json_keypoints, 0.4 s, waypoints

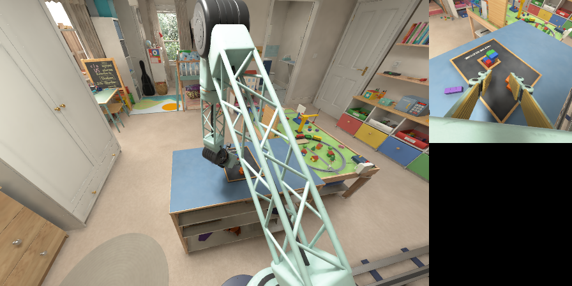R 727 -85 107, 45 -54 -71, -77 -64 0, 55. Camera 65 194 816, 77 -15 -62, -19 -98 0
{"arm": {"points": [672.1, -19.8, 191.6, 755.2, -60.5, 106.6, 698.0, -108.7, 106.6]}}

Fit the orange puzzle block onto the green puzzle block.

{"arm": {"points": [667.1, 22.2, 157.0, 728.6, -57.7, 81.9, 656.7, -78.6, 82.5]}}
